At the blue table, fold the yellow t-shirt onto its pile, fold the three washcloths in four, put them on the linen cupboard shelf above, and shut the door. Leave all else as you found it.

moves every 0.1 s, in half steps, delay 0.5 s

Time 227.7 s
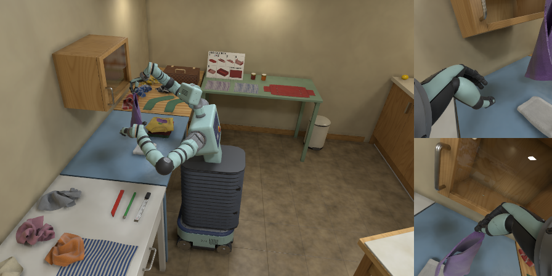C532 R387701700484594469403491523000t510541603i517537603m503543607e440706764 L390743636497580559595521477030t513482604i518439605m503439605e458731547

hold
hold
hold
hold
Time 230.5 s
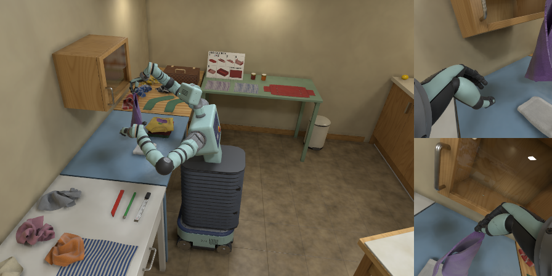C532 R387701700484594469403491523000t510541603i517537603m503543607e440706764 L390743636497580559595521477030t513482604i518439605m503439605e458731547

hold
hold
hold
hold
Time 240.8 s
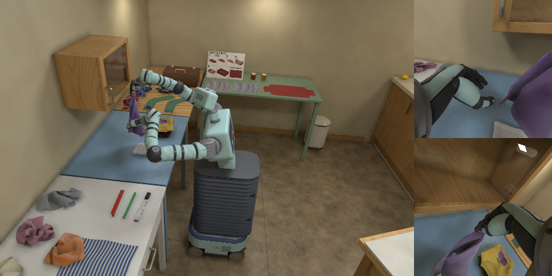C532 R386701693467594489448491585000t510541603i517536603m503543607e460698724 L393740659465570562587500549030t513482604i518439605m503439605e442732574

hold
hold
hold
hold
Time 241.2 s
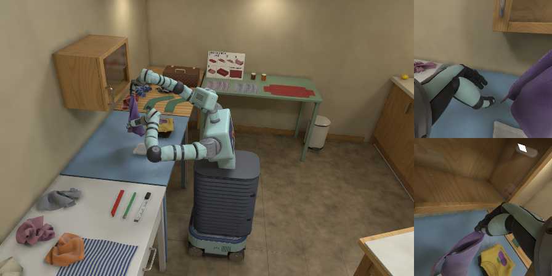C532 R386701693467594489448491585000t510541603i517536603m503543607e460698724 L393740659465570562587500549030t513482604i518439605m503439605e442732574

hold
hold
hold
hold
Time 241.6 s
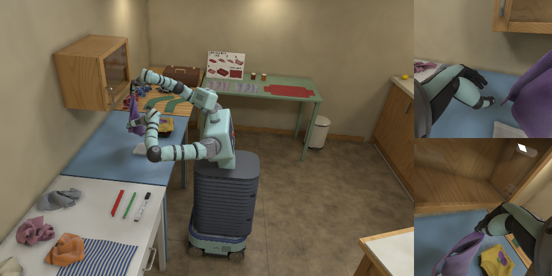C532 R386701693467594489448491585000t510541603i517536603m503543607e460698724 L393740659465570562587500549030t513482604i518439605m503439605e442732574

hold
hold
L503498504498500502500t500502500i500498500m500498500
L505500509498498502500
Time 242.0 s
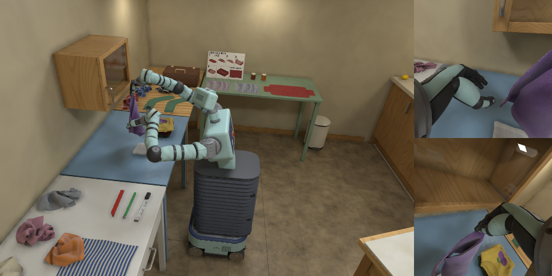C532 R386701693467594489448491585000t510541603i517536603m503543607e460698724 L393740659465570562587500549030t513482604i518439605m503439605e442732574

L504504515496496503500
L506508519493496505500
L507510523491496509500
L509510525491494509500
L507514525491494509500
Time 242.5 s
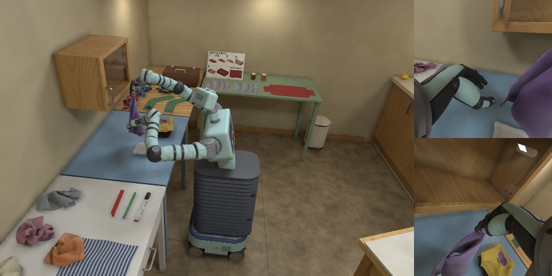C532 R386701692467594489448491585000t510541603i517536603m503543607e460698724 L393740659465571561587501549031t513483604i518438605m503438605e442732574

L507514523491494509500
L506514519491494509500
L506514517491494509500
L504516517490494511500e494522531
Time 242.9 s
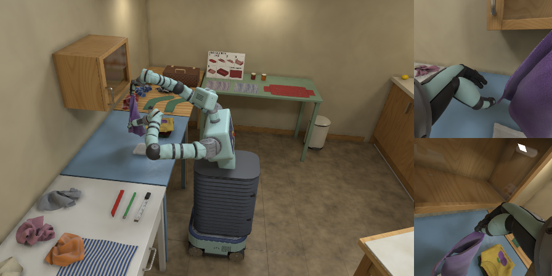C532 R386701693467594489448491585000t510541603i517536603m503543607e460698724 L393742663459572556585508552033t513484604i518437605m503437605e440731579

L504516515493496509500e494536529
L498516512495498505500e495538522
L490518511e498536516
L481518510e498538516
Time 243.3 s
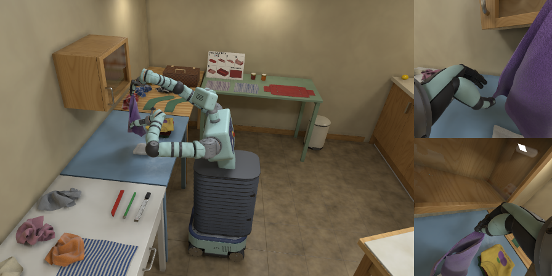C532 R386701693467594489448491585000t510541603i517536603m503543607e460698724 L394746668452573549582517555033t513484604i518437605m503437605e438732586

L474518511e500542516
L473518508e502542516
L475514507e504536515
L483510506e502528512
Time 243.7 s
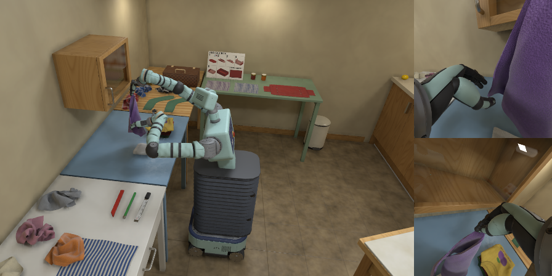C532 R386701693467594489448491585000t510541603i517536603m503543607e460698724 L393750671447572544579524556033t513484604i518437605m503437605e437738591

L490504503e501520508
hold
hold
hold
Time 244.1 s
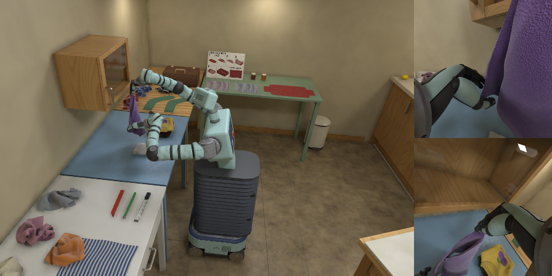C532 R386700693467594489448491585000t510541603i517536603m503543607e460698724 L387755673447573544579524556033t513484604i518437605m503437605e437746595

hold
hold
hold
hold
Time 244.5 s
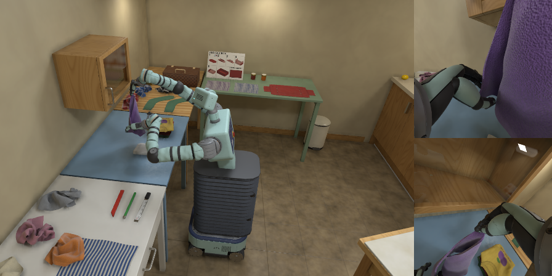C532 R386701693467594489448491585000t510541603i517536603m503543607e460698724 L384757673447573544579524556033t513484604i518437605m503437605e437750596

hold
hold
Lt500497500i500503500m500503500e501508504
L502494498t500495500i500505500m500505500
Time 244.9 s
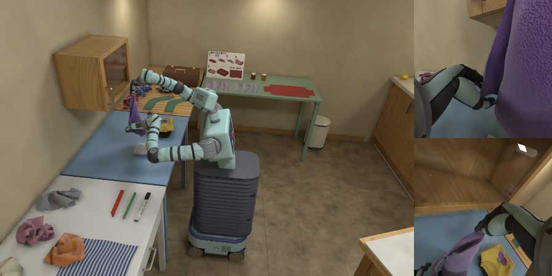C532 R386700693467594489448491585000t510541603i517536603m503543607e460698724 L384756673447572544579524556033t513484604i518437605m503437605e437750596

L502492498500498502500i500505500m500505500e503514506
Lt500496500i500505500m500505500e503518508
L504496499t500496500i500505500m500505500
Li500505500m500505500
Lt500496500i500505500m500505500
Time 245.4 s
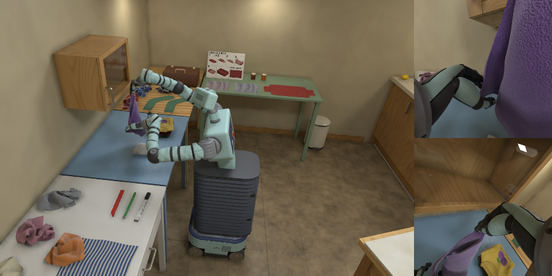C532 R386700693467594489448491585000t510541603i517536603m503543607e460698724 L384756673447572544579524556031t513482604i518439605m503439605e437751596

Li500505500m500505500
Lt500496500i500505500m500505500
Lt500496500i500505500m500505500
Lt500496500i500506500m500505500
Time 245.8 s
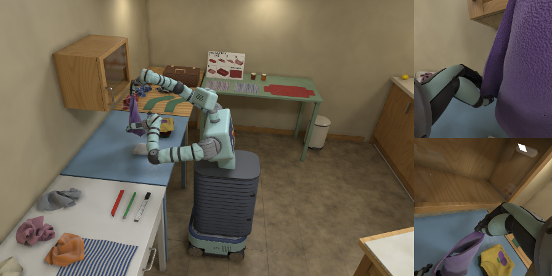C532 R386701693467594489448491585000t510541603i517536603m503543607e460698724 L384756673446572544579525557019t513477604i518445605m503445605e438754597

Lt500496500i500506500m500505500
Lt500496500i500506499m500505500
Lt500495500i500507498m500506500
Lt500494499m500506499
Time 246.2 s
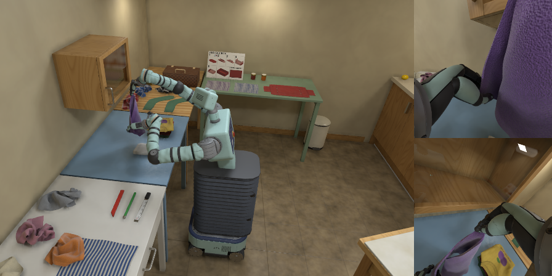C532 R386701693467594489448491585000t510541603i517536603m503543607e460698724 L384756673446572544579525557009t513473604i518451606m503452605e438754597

Lt500491497i499506498m500504498
Lt502475490i498516493m501509494
Lt505463480i496524486m502514491
Lt506461477i497526485m502515491
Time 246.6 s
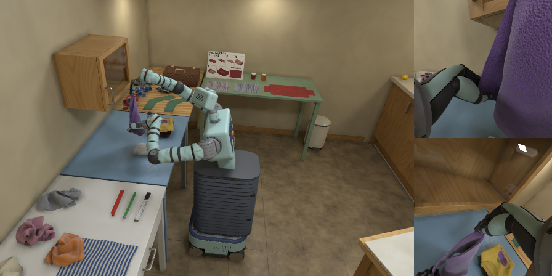C532 R386701693467594489448491585000t510541603i517536603m503543607e460698724 L384756673446572544579525557002t513471605i518457606m503456606e438754597

hold
hold
Lt506462477
Li496526484
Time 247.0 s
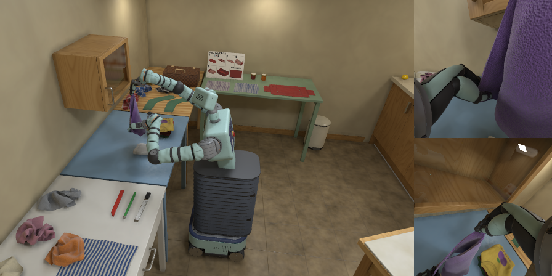C532 R386701693467594489448491585000t510541603i517536603m503543607e460698724 L384756673446572544579525557000t513470605i517458605m503458606e438754597

hold
hold
hold
hold
